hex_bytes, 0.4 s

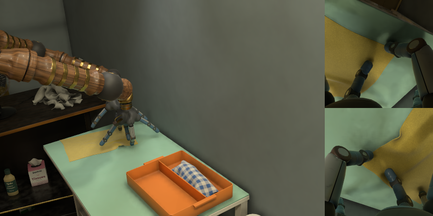R -227 881 1653, 0 100 1, -34 -1 94, 41, tips 0 -29 179, 145 0 158, 0 32 180, -146 0 157. L -300 882 1836, 1 100 -1, -15 1 99, 42, tips 0 29 179, 146 0 157, 0 -33 179, -146 0 157. Base. Camera 900, -3 40 92, 100 7 0

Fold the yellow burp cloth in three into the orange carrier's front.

7FF822808800800800D528008518018008008007FD8307F98008008008027DE80A800800800D418007A67FA800800800800800800800800800800800800
